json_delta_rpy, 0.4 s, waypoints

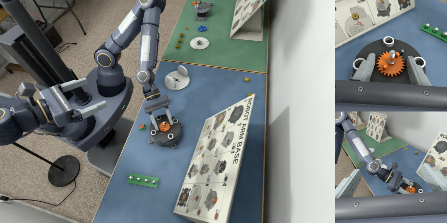R 332 -126 379, 37 88 -28, 92 -39 -1, 110. L 469 1 73, 63 -57 -53, -67 -74 1, 56. Base. Camera 728 -330 813, -31 45 -84, 89 45 -9

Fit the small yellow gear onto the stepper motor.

{"right": {"position": {"x": -0.1, "y": -0.1, "z": 0.0}, "rotation": {"roll": 0.0, "pitch": -0.1, "yaw": 0.0}}, "left": {"position": {"x": -0.9, "y": 14.4, "z": 23.4}, "rotation": {"roll": 0.0, "pitch": 0.1, "yaw": 1.5}, "grip": 0.49}}
